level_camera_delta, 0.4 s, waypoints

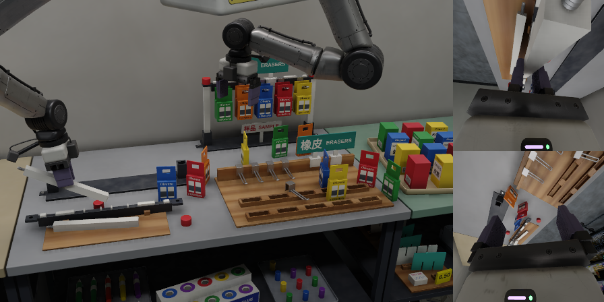R 32 454 1304, -1 100 0, 80 0 -60, 94. L -401 597 1089, 12 99 1, -19 2 98, 19. Base. Camera 1583, 0 43 90, 100 0 0

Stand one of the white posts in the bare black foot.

R500500500 L445447592486498568490 B500500500
